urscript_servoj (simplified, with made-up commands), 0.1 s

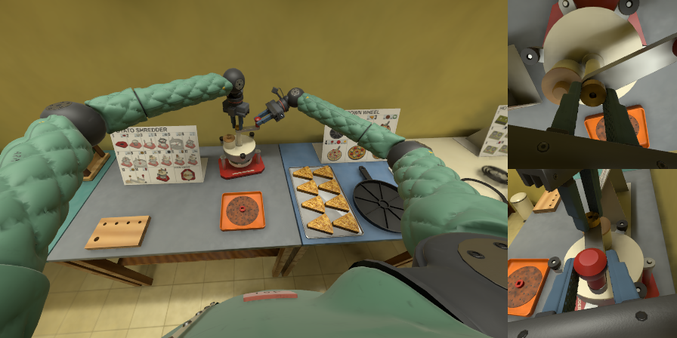R joints 58 49 -57 86 -51 68 -73, 848 -218 279, -6 90 -42, 100 7 0, 31. L joints 86 14 -89 81 -94 89 -152, 843 -115 268, 0 0 -100, -63 -77 0, 26. Torso joints 781. Base. Head -14 47. Camera 143 -23 738, 65 -16 -74, -24 -97 0
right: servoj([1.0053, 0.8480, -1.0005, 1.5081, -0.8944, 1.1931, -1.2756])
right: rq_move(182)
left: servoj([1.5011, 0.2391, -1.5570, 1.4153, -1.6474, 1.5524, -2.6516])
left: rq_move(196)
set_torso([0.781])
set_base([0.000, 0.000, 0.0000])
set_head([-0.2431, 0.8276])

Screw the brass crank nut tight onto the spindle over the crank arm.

right: servoj([1.0057, 0.8474, -1.0004, 1.5064, -0.8958, 1.1918, -1.2767])
right: rq_move(186)
left: servoj([1.5019, 0.2371, -1.5574, 1.4127, -1.6460, 1.5527, -2.6765])
left: rq_move(255)
set_base([0.000, 0.000, 0.0002])
